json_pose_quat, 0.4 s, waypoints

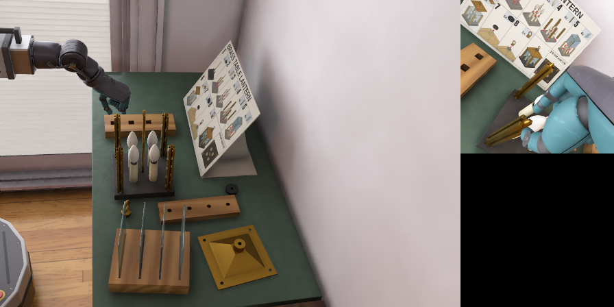R 651 -118 1002, -2 2 -100, 98 -18 -2, 8, tips 15 28 122, 15 69 123, 7 33 72, -8 29 66, -17 31 58. Base. Camera 410 -1237 1906, 38 64 -67, 91 -39 15
{"arm": {"position": [0.651, -0.118, 1.002], "rotation": [0.014, -0.769, -0.639, -0.001], "gripper": 0.008, "thumb": [0.015, 0.028, 0.122], "index": [0.015, 0.069, 0.123], "middle": [0.007, 0.033, 0.072], "ring": [-0.008, 0.029, 0.066], "little": [-0.017, 0.031, 0.058]}, "base": [0.000, 0.000, 0.000]}

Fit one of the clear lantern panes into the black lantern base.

{"arm": {"position": [0.651, -0.118, 1.005], "gripper": 0.015, "thumb": [0.015, 0.023, 0.122], "index": [0.014, 0.073, 0.123], "middle": [0.006, 0.035, 0.083], "ring": [-0.008, 0.030, 0.076], "little": [-0.018, 0.031, 0.068]}}
